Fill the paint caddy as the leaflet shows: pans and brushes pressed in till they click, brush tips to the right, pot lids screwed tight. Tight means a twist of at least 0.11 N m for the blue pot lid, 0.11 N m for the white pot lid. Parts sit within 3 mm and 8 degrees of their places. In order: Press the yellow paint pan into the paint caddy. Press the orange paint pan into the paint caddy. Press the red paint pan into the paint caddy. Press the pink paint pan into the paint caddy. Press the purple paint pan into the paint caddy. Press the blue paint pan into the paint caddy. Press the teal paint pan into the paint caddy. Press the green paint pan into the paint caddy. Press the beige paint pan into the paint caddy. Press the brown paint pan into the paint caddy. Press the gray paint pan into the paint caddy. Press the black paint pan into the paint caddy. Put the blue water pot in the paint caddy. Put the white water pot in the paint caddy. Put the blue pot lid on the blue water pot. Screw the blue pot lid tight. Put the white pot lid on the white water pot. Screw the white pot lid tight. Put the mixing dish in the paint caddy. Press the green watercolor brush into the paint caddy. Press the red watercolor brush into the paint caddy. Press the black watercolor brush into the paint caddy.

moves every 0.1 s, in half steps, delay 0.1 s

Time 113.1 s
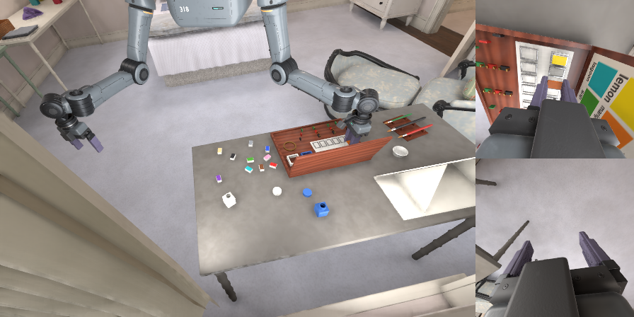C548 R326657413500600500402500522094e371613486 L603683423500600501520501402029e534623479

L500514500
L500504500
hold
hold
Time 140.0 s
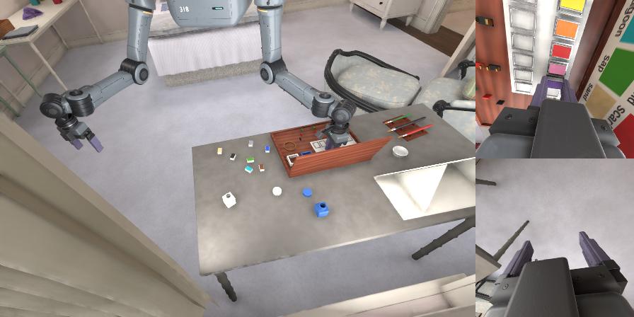C548 R326657413500600500402500522094e371613486 L581689418500600500522500402029e523625486

L500510500
hold
hold
L500506500
L500502500500500500515
L500502500500500500509
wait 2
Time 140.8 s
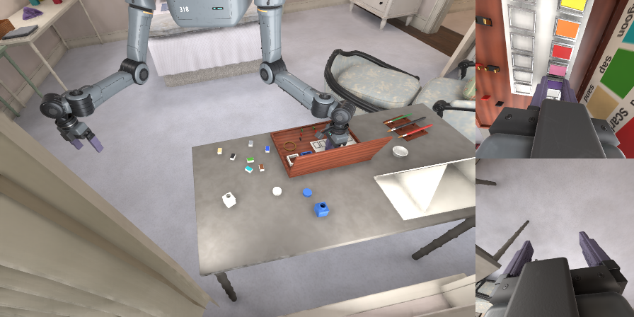C548 R326657413500600500402500522094e371613486 L581689418500600500522500402029e523625486

hold
hold
L500496500
L498484500
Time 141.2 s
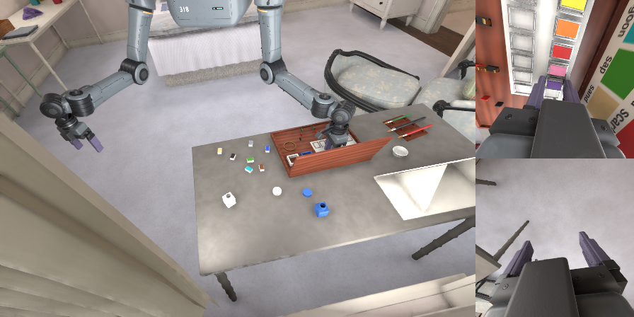C548 R326657413500600500402500522094e371613486 L581689418500600500522500402038e523625486

L494470501
L470466506500504500500
L442468512500506498504
L412480518502510498500
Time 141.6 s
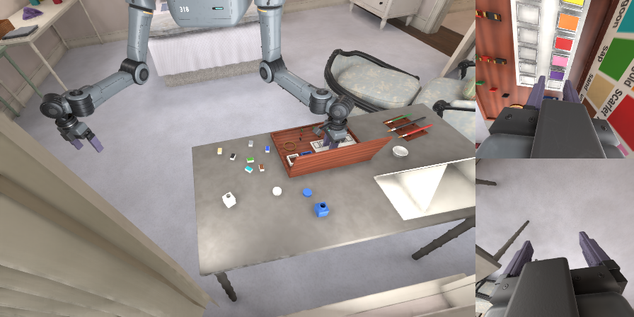C548 R326657413500600500403500522094e371613486 L579684419500600500521500402038e523625489

L397490521502512498500
L393496522500514498500e475492570
L391500524500518500500e481488568
L392504526500518500500e497486563
